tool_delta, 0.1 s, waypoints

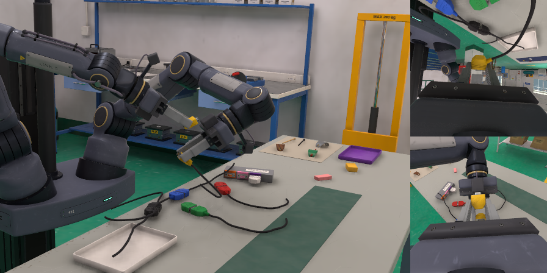R -40 244 1176, 83 52 21, 24 0 -97, 33. L -38 327 1176, -81 56 -20, 25 0 -97, 33. Camera 480, 1 23 97, 100 -4 0

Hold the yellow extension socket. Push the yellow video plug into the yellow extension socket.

R500500500500500500467 L500500499500501500467
